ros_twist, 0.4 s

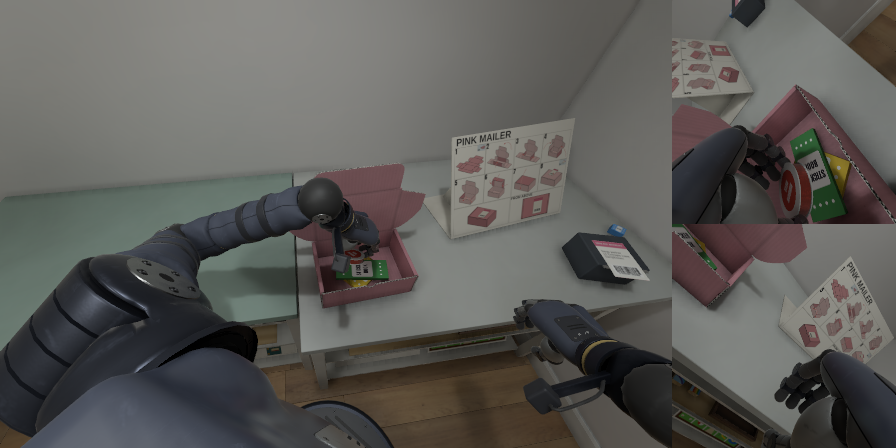R 444 -147 947, 23 -14 -96, 76 64 9, 29, tips 15 25 124, 21 69 125, 4 69 125, -12 70 121, -27 72 109. L 417 218 935, 2 27 -96, -75 64 16, 46, tips 15 -16 124, 22 -80 125, 4 -75 125, -12 -71 121, -27 -73 109. Base. Head 36 48. Camera 115 46 1422, 54 39 -74, 59 -81 0

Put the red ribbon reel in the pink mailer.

right_twist: {linear: {x: 0.000, y: 0.000, z: 0.000}, angular: {x: 0.00, y: 0.00, z: 0.00}}
right_gripper: {position: 0.029}
right_thumb: {thumb_x: 0.000, thumb_y: 0.000, thumb_z: 0.000}
right_index: {index_x: 0.000, index_y: 0.000, index_z: 0.000}
right_middle: {middle_x: 0.000, middle_y: 0.000, middle_z: 0.000}
right_ring: {ring_x: 0.000, ring_y: 0.000, ring_z: 0.000}
right_little: {little_x: 0.000, little_y: 0.000, little_z: 0.000}
left_twist: {linear: {x: 0.112, y: -0.066, z: -0.009}, angular: {x: 0.06, y: -0.59, z: 0.08}}
left_gripper: {position: 0.031}
left_thumb: {thumb_x: -0.002, thumb_y: 0.000, thumb_z: -0.002}
left_index: {index_x: 0.000, index_y: 0.000, index_z: 0.000}
left_middle: {middle_x: 0.000, middle_y: 0.000, middle_z: 0.000}
left_ring: {ring_x: 0.000, ring_y: 0.000, ring_z: 0.000}
left_little: {little_x: 0.000, little_y: 0.000, little_z: 0.000}
cmd_vel: {linear: {x: 0.000, y: 0.000}, angular: {z: 0.000}}
head: {pan: 0.00, tilt: 0.00}
